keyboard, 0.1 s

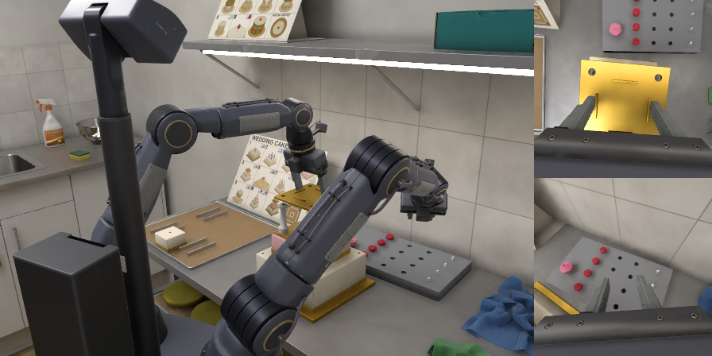R 400 542 1204, 18 68 71, 97 0 -25, 41. L 103 458 1203, 19 97 17, 67 0 -75, 86. Base. Camera 749, -1 33 94, 100 3 0

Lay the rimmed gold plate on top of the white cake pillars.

L> f6 w1 x10
